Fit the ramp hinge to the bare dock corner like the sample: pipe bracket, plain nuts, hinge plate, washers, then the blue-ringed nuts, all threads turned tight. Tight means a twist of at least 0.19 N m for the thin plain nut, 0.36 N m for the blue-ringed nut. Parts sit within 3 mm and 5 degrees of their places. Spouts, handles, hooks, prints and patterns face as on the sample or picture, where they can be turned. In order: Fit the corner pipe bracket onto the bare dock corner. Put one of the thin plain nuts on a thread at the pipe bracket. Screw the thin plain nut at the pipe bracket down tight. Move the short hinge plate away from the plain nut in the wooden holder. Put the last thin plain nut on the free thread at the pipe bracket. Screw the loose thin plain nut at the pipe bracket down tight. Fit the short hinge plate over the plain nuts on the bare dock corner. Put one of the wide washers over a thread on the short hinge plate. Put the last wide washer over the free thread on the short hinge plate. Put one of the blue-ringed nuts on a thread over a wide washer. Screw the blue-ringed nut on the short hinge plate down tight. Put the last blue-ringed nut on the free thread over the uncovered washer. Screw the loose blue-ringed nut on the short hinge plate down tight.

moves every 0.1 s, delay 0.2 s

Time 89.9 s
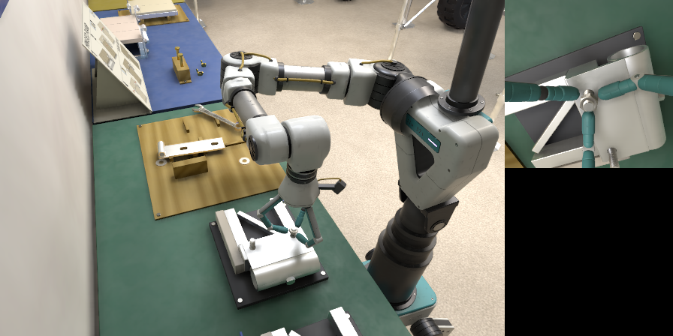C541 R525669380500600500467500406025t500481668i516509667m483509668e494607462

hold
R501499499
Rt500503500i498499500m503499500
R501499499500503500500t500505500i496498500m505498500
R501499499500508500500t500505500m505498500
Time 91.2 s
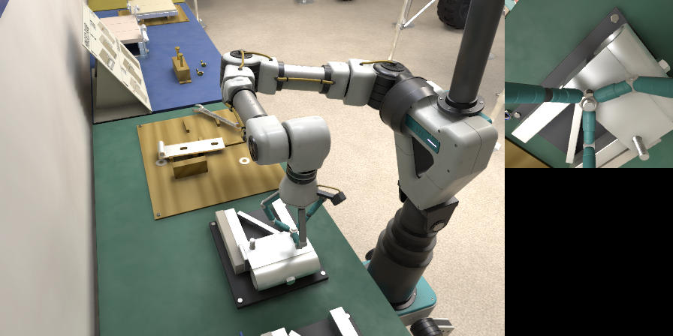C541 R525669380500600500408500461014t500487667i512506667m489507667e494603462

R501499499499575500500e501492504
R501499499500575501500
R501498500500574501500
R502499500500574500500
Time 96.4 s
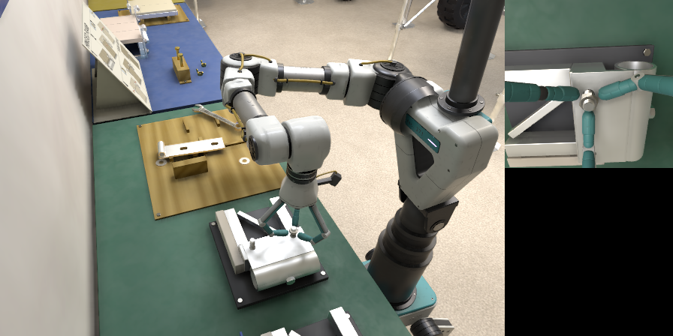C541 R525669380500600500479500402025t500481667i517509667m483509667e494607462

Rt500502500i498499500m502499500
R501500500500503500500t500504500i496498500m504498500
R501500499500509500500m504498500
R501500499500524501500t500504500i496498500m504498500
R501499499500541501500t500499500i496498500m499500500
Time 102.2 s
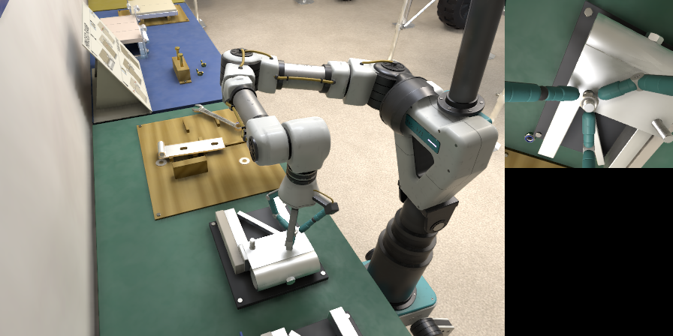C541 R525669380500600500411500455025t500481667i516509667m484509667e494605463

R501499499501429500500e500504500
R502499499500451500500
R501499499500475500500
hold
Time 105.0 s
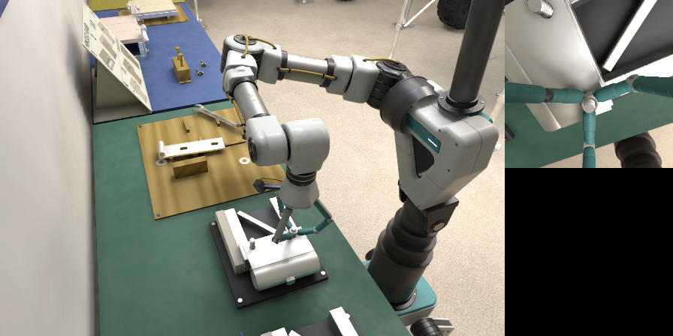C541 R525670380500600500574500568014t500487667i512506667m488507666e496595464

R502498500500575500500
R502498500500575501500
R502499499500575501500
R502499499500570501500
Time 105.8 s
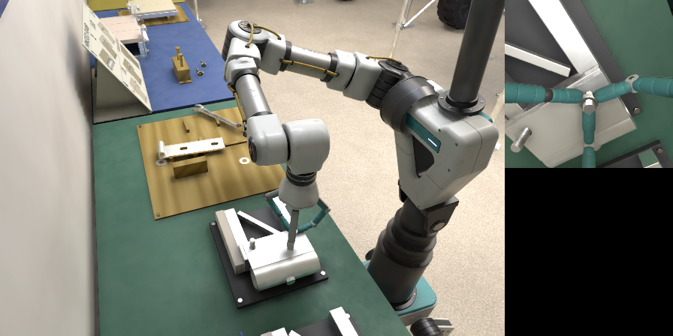C541 R525670380500600501569500428014t500487667i512506667m488507667e498587463

hold
R502498499500496500500t500505497i494497497m506496497
R502498499500491500500t500502499i498499499m502499499
R502498499500476500500t500499500i501500500m500501500e499503502
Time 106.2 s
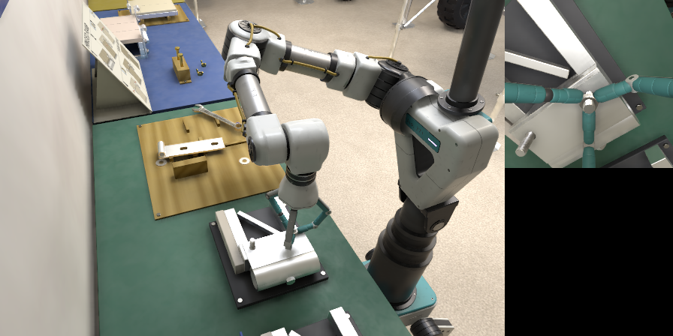C541 R525670380500600500568500427014t500487667i512506667m488507667e498587463

R502499499500459500500t500499500i501501500m499501500
R501499499500443500500t500499500i502501500m499501500
R501499499500433500500t500498500i502501500m498501500
R501499500500428501500t500497500i503501500m498502500
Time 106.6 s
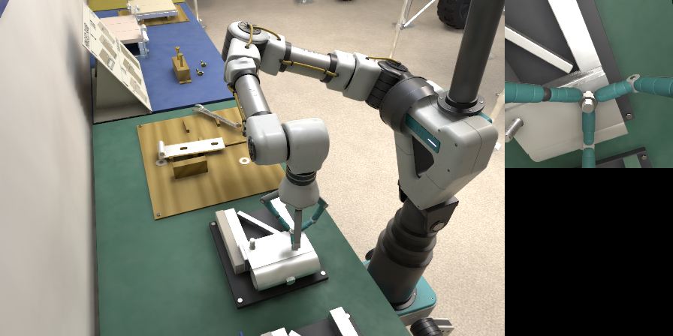C541 R525670380501600500592500461018t500484667i513507667m486508667e497589463

R501499499500426501500t500498499e497512502
R501499500500425500500
R501499499500425500500i501501500
R501500499500426500500t500499501
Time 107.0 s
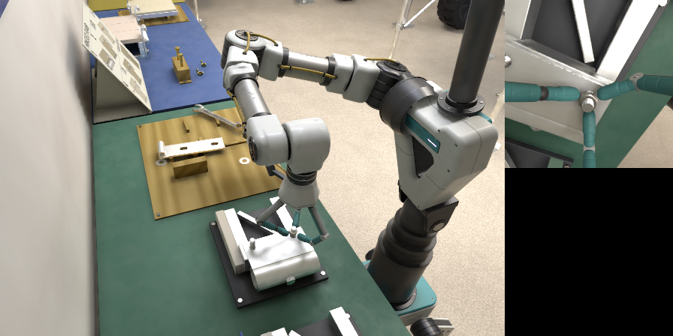C541 R525670380500600500589500546024t500482667i516508667m484509667e496593463

R501499499500426500500m499500500e498511501
R502499500500426500500
R501499500500425500500
R501499500500425501500
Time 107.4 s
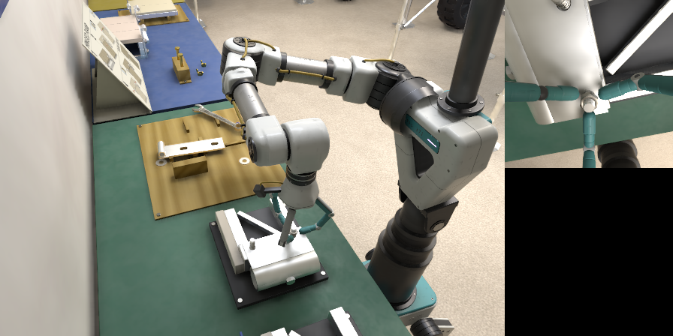C541 R525670380500600500520500598025t500481668i517509667m484510667e495597463

R501499499500425500500e499509501
R502499499500426500500
R501499499500426500500
R501500500500426500500
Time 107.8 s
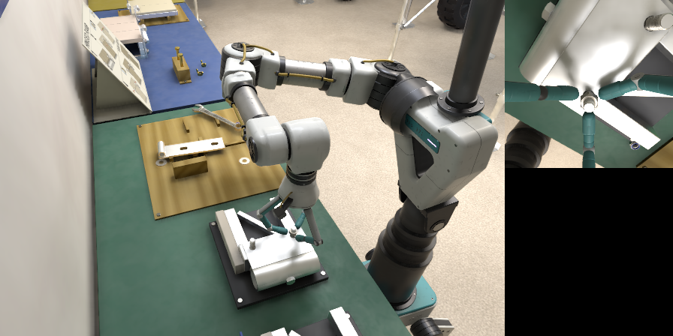C541 R525670380500600500435500576026t500481668i517509667m483510667e495601463

R501499499500426500500
R501499499500425500500e499507501
R502499499500425500500
R501499499500425500500
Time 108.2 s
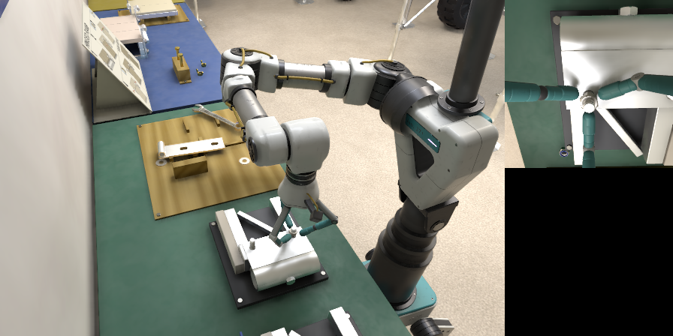C541 R525670380500600500400500498026t500481668i517509667m483510667e494604463

R501499500500426500500
R501499500500426501500
R501499500500430501500
R501499499501450500500e500503500
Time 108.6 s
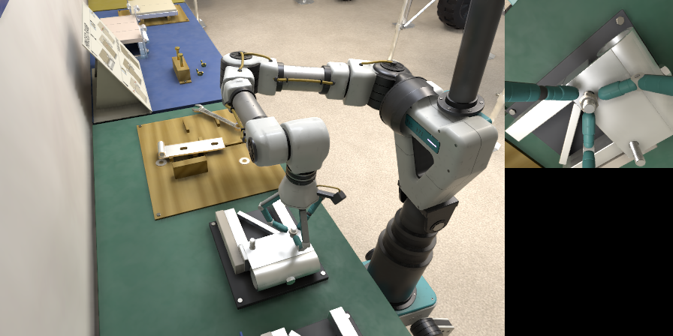C541 R525670380500600500439500420026t500481668i517509667m483510667e494607463

R502499499501474500500
hold
hold
hold
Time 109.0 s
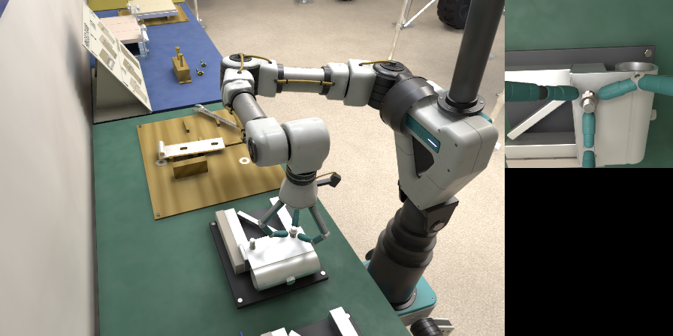C541 R525670380500600500479500402026t500481668i517509667m483510667e494607462

R501500499500503500500t500503500i498499500m502499500
R501500499500509500500t500505500i496498500m504498500
R501500500500524500500t500505500m504498500
R501499500500541500500t500505500i496498500m504498500
R501499499500557500500t500500499i496498501m499500500
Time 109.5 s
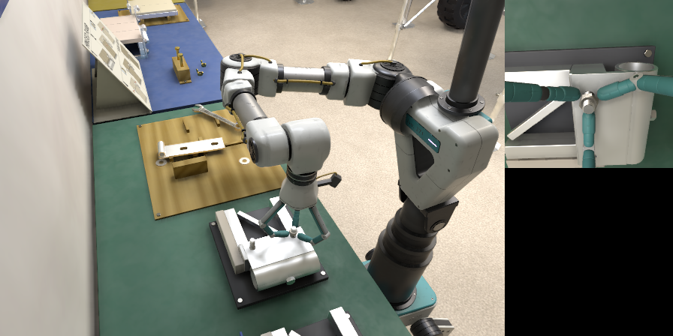C541 R525670380500600500473500404019t500485668i514508667m486508667e494607462

R501499499500567501500t500502498i497498498m503497498e500494503
R501499499500572501500t500506496i494497495m507495495
R501499500500574500500t500509495i491495494m510494494
R501499500500574500500
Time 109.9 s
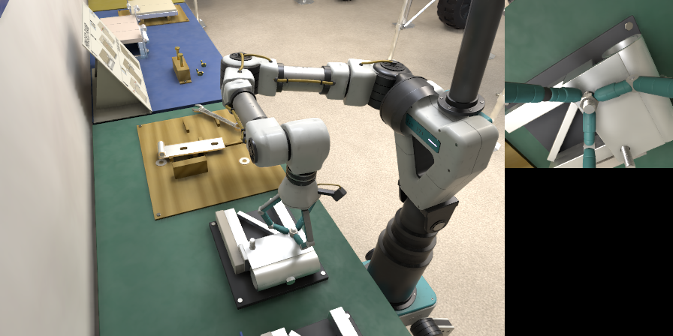C541 R525670380500600500419500442017t500485667i512507667m487508667e494605462

R501498500500575500500t500507496e501492504
R501498499500575501500
R501498499499575501500i491496495m507494496
R501499500499574501500
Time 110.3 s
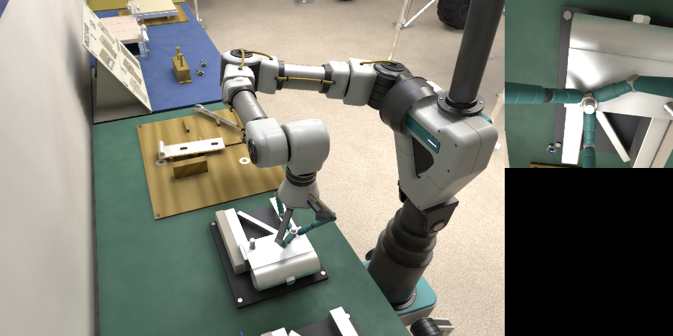C541 R525670380500600501404500527014t500487666i512506667m488508667e494603462

R501499500499574500500e501493506
R502499500500574500500
R502498500500575500500
R502498500500575500500
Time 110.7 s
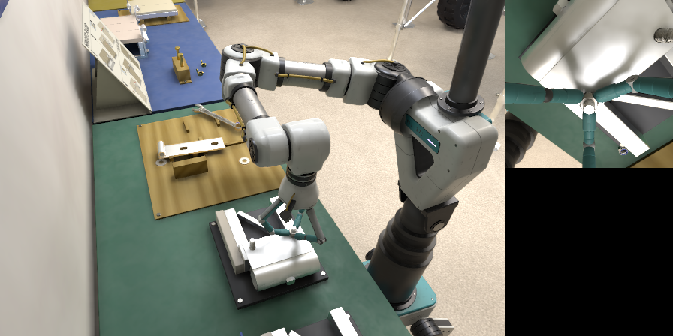C541 R525670380500600500461500592014t500487666i512507666m488507667e495600463

R502498500500575500500e502489503
R502499500500574500500
R502498499500574501500
R502499499500574501500
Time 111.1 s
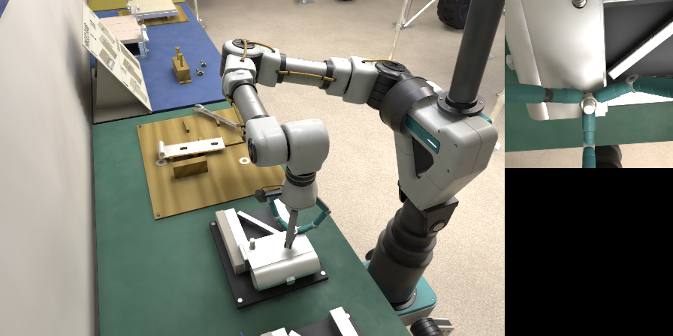C541 R525670380500600500548500588014t500487667i512506666m488507667e495596463

R502498499500575501500
R502498499500575500500e503487502
R502498499500575500500t500507497m508496495
R502498499500574500500
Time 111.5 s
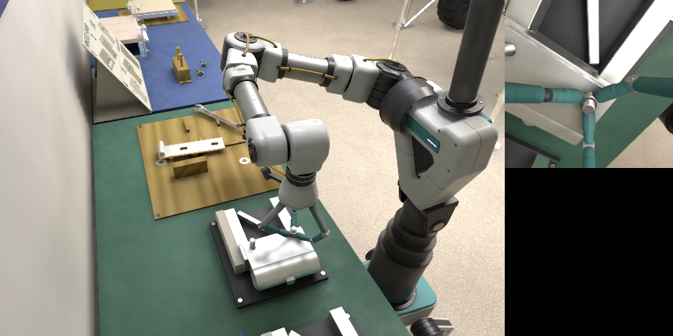C541 R525670380500600500598500518014t500487667i512506666m488507667e496592463

R502499499500570501500
R501499499500549501500
R501498499500526501500
Rt500506497i493496496m507496496
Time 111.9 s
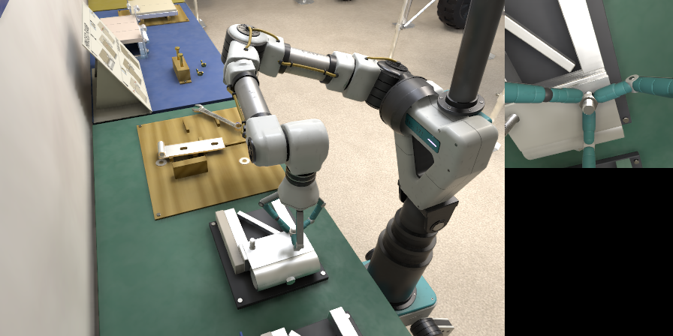C541 R525671380500600500577500437014t500487667i512506666m488507667e497588463

Rm508496496
R502498499500500500500t500504498i495497497m505497498
Rt500503498i496498497m504498498
R501498499500497500500t500501499i498499499m501499499
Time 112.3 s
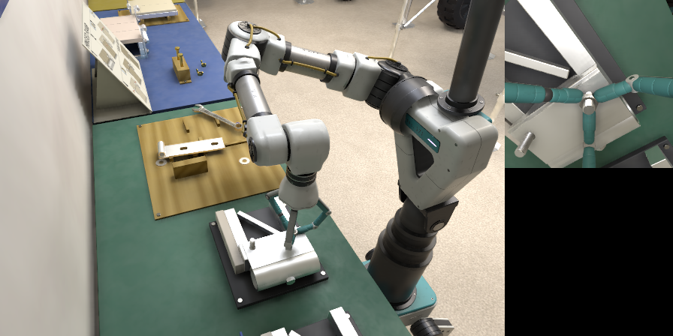C541 R525670380500600500568500427015t500486667i512506667m488507667e497588463

R501499499500491500500t500500499i500501500m500500499
R501499499500476500500t500499500i501501500m499501500
R501499499500459500500t500499500i502501500m499501500
R501499500501443500500t500498500m498502500e497511502
R501499500501433500500t500497500i502501500
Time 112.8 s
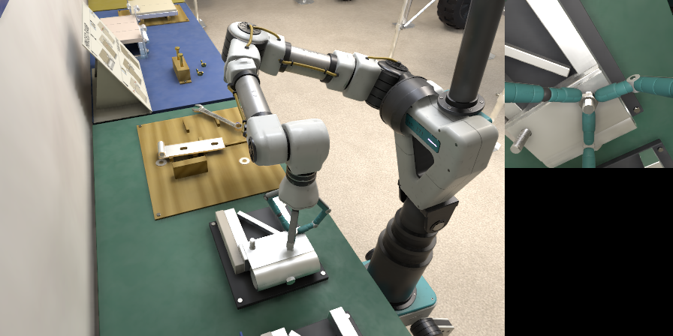C541 R525670380500600500580500439018t500485667i513507667m487508667e497589464

R502499500500428500500
R502499499500426500500t500499500e497512503
R501499499500426500500i501501500m499500500
R501499499500426501500
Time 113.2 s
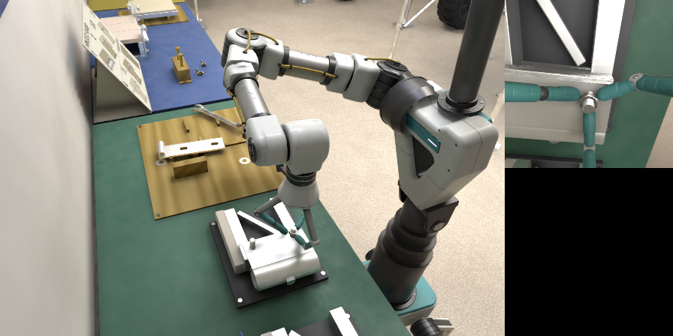C541 R525670380500600500599500514023t500482667i515508667m485509667e496593464

R501499499500426500500
R501499500500425500500t500499500
R501499500500425500500e498511503
R501499499500425500500
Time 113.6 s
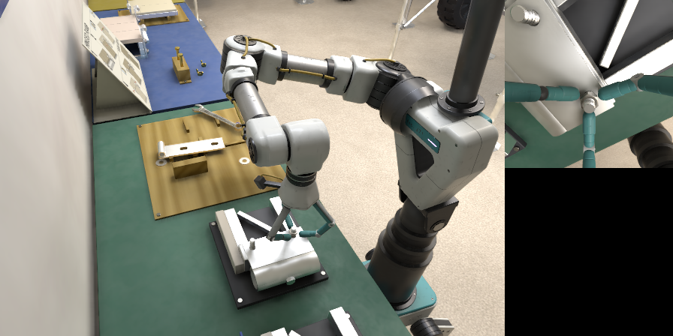C541 R525670380500600500551500586024t500481667i516509667m484509667e495598463

R502499499500426500500
R502500499500426500500
R501499500500426500500e499508502
R501499500500425500500
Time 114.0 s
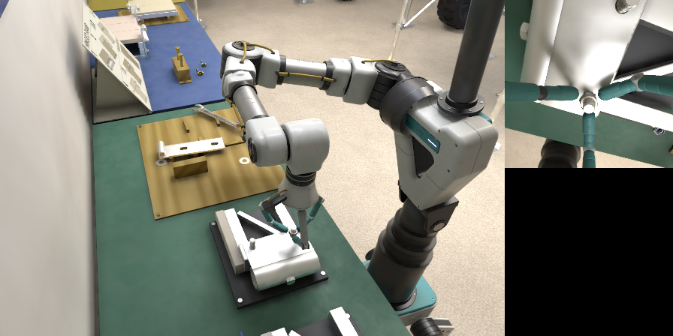C541 R525670380500600500465500593025t500481667i516509667m484509667e495601463

R501499499500425500500
R501499499500426500500
R501499499500426500500e499508502
R502499500500426500500
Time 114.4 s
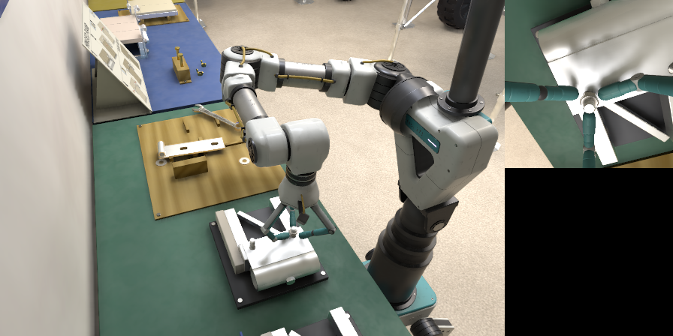C541 R525670380500600500405500530025t500481667i516509667m484509667e494604463

R502499499500425500500
R501499499500425500500
R501499499500425500500e500506501
R501499500500430500500
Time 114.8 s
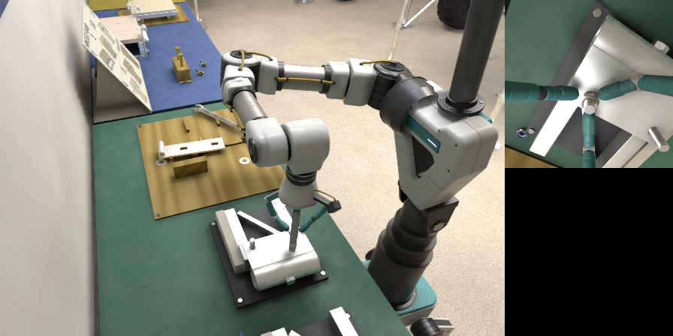C541 R525670380500600500417500445025t500481667i516509667m484509667e494606462

R501499500500451501500
R501500500500474501500
hold
hold
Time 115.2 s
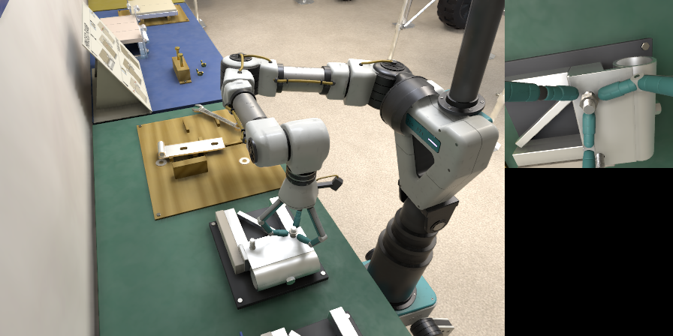C541 R525670380500600500476500403025t500481667i516509667m484509667e494607463

hold
R501499499500504500500t500502500i498499500m502499500
R501499499500509500500t500505500i496498500m504498500
R501499499500524500500m504498500
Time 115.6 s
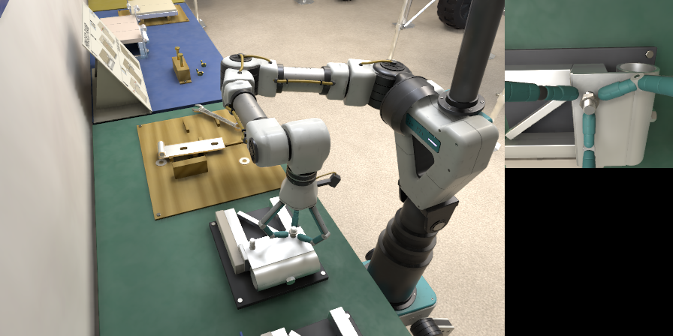C541 R525670380500600500480500402025t500481667i516509667m484509667e494607462

R502499499500541500500t500505500i496498500m504498500
R502499499500557500500t500500501i499500500m500499500
R502499499500567500500t500502498i496498498m503497498e500494502
R501499499500572500500t500506496i493496496m507495496
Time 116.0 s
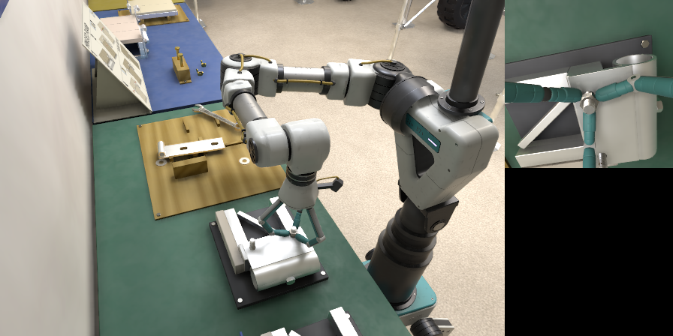C541 R525670380500600500449500414017t500486668i513507668m487508668e494607462

R501499499500574500500t500508495i491495494m510494494
R501499500500575500500i492495495
R502499500500575500500e501492504
R502498500500575500500t500506497
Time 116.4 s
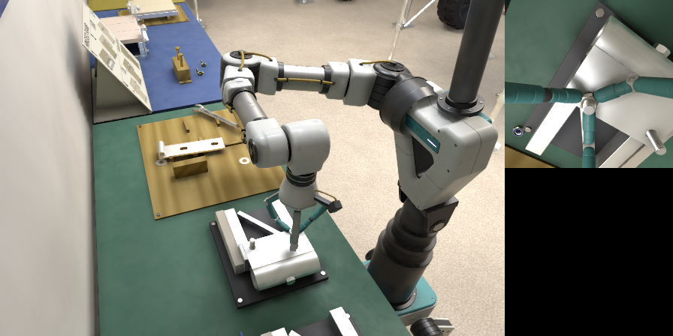C541 R525671380500600500402500482014t500487666i512507667m488507667e494605462

R502498499500574501500
R502498499500574501500
R502498499500574501500
R502499500499575500500e502491504
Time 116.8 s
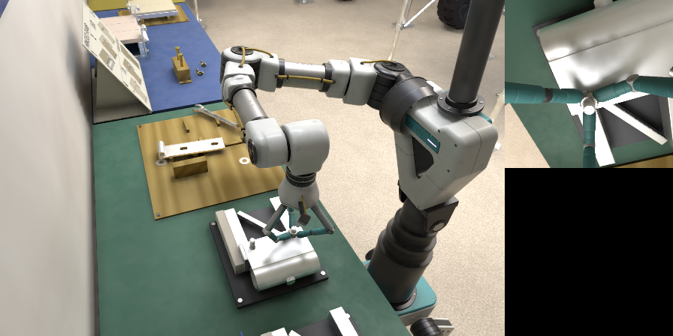C541 R525671380500600501425500566014t500487666i512506667m489507667e495601463

R502499500500575500500
R502498500500574500500
R502499499500574500500
R501499499500574501500i490497495m507495495
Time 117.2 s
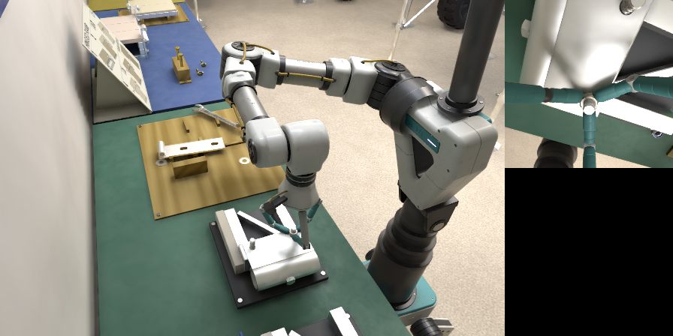C541 R525671380500600500505500600014t500486666i512506667m489507667e495598463

R502498499500575501500e502489502
R502498499500575501500
R502499500500575500500
R502499499500574500500
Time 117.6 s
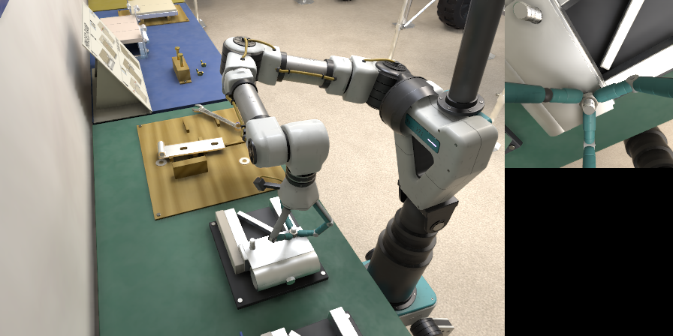C541 R525671380500600500581500559014t500487666i512507667m489507667e496595463

R502499499500574500500e503487502
R502498499500574500500
R502498499500571501500
R502498499500550500500
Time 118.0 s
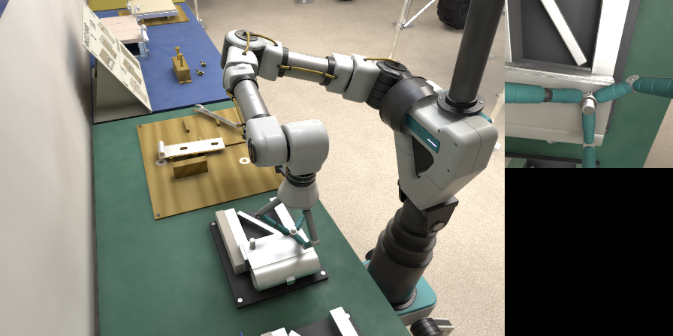C541 R525671380500600500597500474014t500486667i511507666m488507666e497590464

R501498499500526500500
hold
Ri493496496m509496495
hold
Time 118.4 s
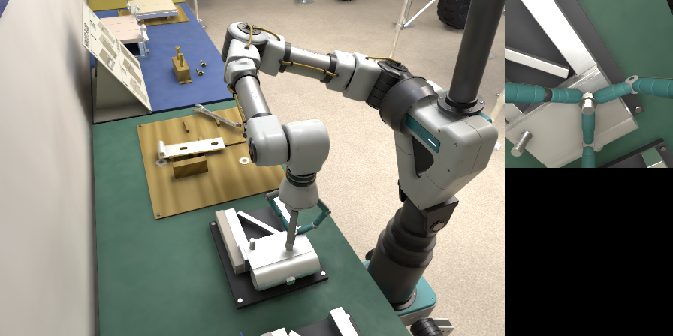C541 R525671380500600500568500427014t500486667i511507666m488506667e497588464

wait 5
R502498499500497500500t500503498i496498498m505498498
R502498499500492500500t500499500i499500500m501500500
R502498499501476500500i501500500m499500500
R501498499501459501500t500499500i501501500m499501500
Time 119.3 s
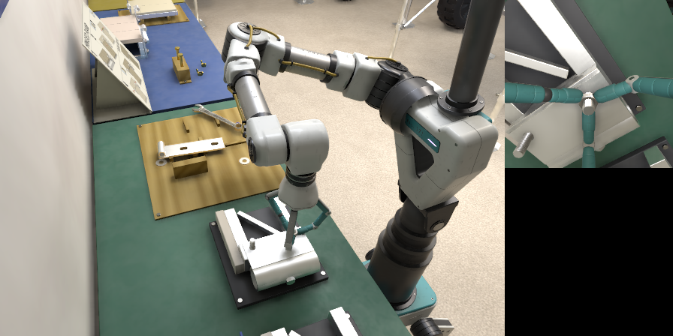C541 R525671380500600500571499429016t500485667i512507667m488507667e497588464

R501499499500443501500t500498499i502501499m498501499
R501499499500433500500t500498500i503501500m498502500
R501499500500428500500t500498500i503501500e498512501
R501499499500426500500i501501500m499501500
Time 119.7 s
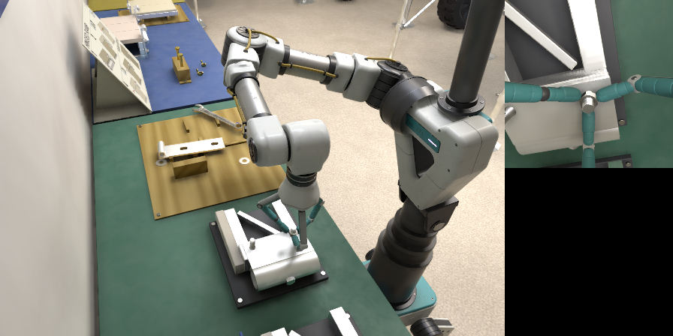C541 R525670380500600500598500481021t500482667i514508667m485508667e496592463

R501499500500426500500i501501500
R502499500500426500500
R501499500500425500500m499501500
R501499499500425501500e498509502
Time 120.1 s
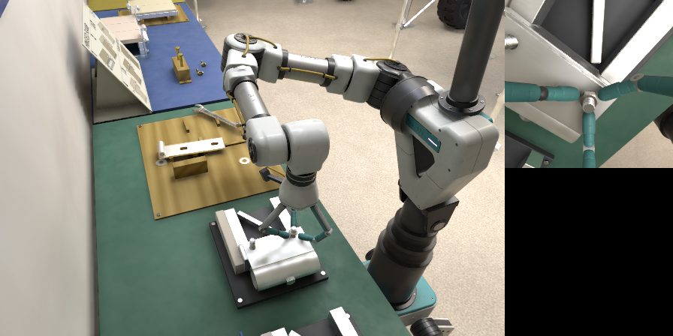C541 R525670380500600500577500564024t500482667i516509667m484509667e495596463

R501499499500425501500
R501499499500426501500
R502499500501426500500
R502499500501426500500
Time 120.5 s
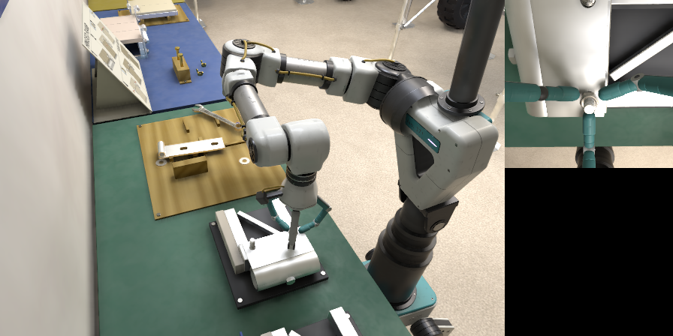C541 R525670380500600500497500600025t500482667i516510667m484510667e495599463

R501499499500425500500e499509501
R501500499500425500500
R501499499500426500500
R501499500500426500500
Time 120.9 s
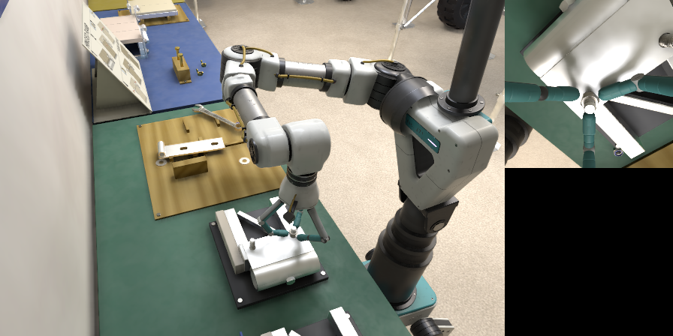C541 R525670380500600500420500560025t500482667i516510667m484510667e494602463

R501499500500426500500
R501499500501425500500e500506500
R501499499501425500500
R501499499501425500500
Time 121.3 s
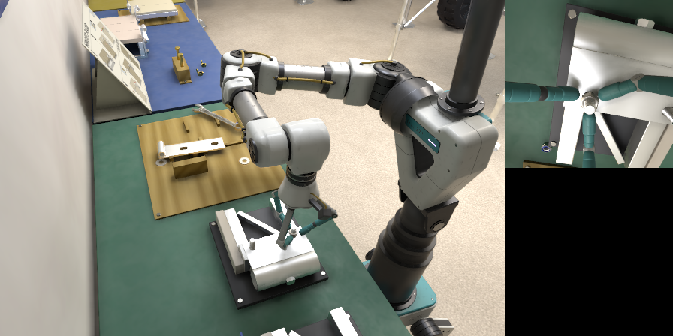C541 R525670380500600500403500476025t500482667i516510667m484510667e494605463

R501500499500426500500
R501499499500430500500
R502499499500451500500
R502499499500474500500
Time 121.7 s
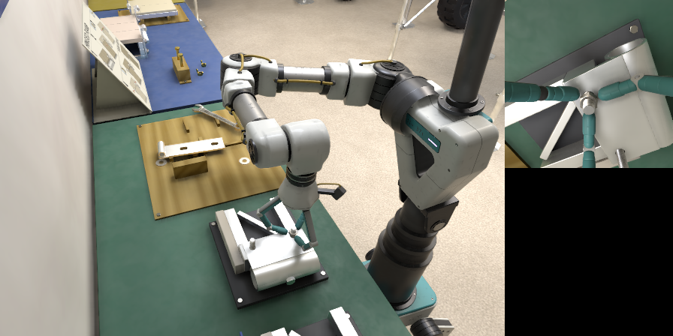C541 R525671380500600500458500409025t500482667i516510667m484510667e494608462

hold
hold
hold
hold
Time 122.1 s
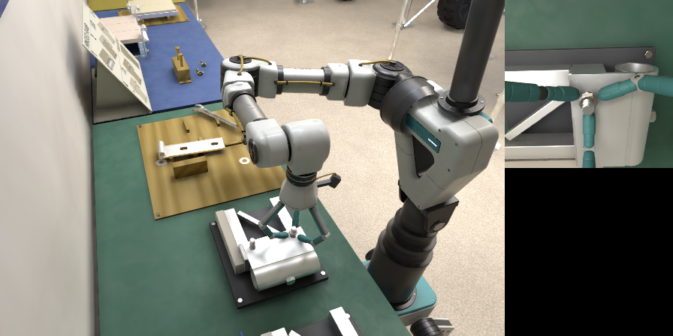C541 R525670380500600500479500402025t500482667i516510667m484510667e494608462

hold
hold
R501500500
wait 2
R501499499500503500500t500504500i496497500m504498500
R501499499500508500500
R501499499500524500500t500504501m504498501e500496502
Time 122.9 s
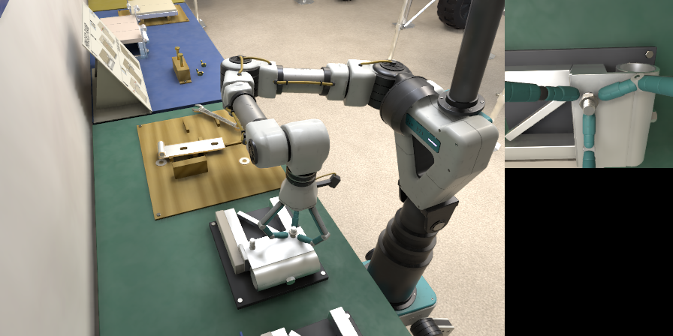C541 R525671380500600500479500402023t500483667i515509667m484509667e494609462

R501500500500541500500t500501500i496498500m504497500
R501500500500557500500t500501499i498499499m501498499
R502499500500567500500t500504497i494497497m504497497
R502499500500572500500t500507496i491496495m508495495
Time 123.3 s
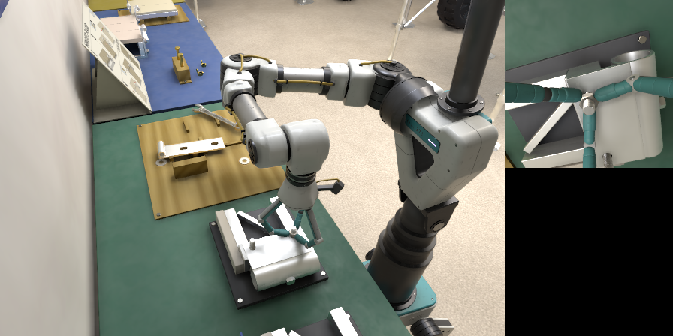C541 R525671380500600500441500419016t500485667i512507668m488508668e494607463

R502499500500574500500t500507496i491495495m508495495e501493502
R501499500500574500500i491495495
R501499500500575500500m508494495
R501499499500575501500
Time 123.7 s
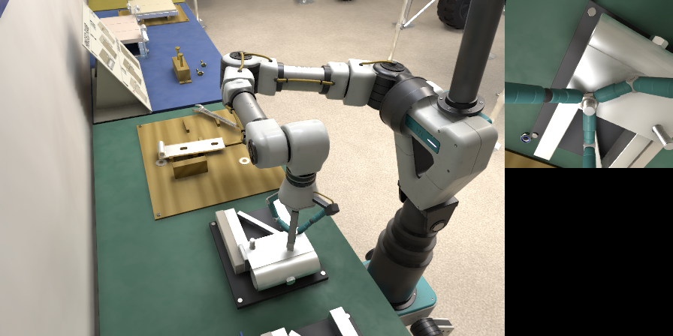C541 R525671380500600500400500493014t500487666i512506667m489508667e494605463

R501499500500575501500e501492503
R502499500500574500500
R502499500500574500500
R502499499500574500500
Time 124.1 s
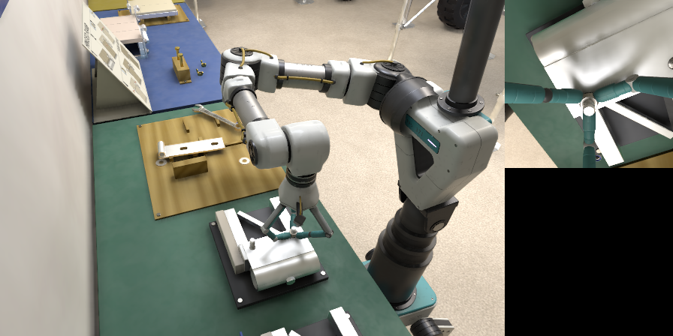C541 R525671380500600500433500574014t500487666i512506667m489507666e494602463

R502499499500575501500e501491503
R502499499500575501500
R502499500500575501500
R502499499500574500500
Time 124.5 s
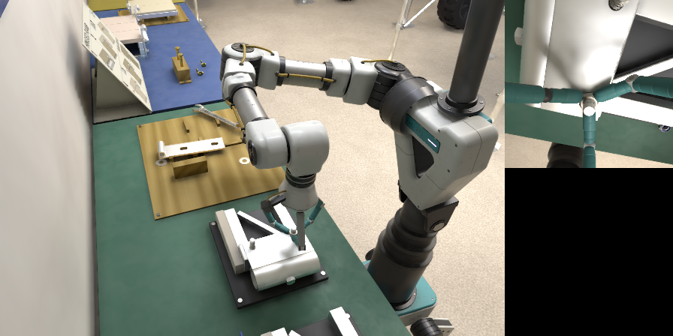C541 R525671380500600500516500599014t500486666i512506667m489507666e495599463

R501499500500574500500e502490503
R501499499500574501500
R501499499500575501500
R502499499500575501500
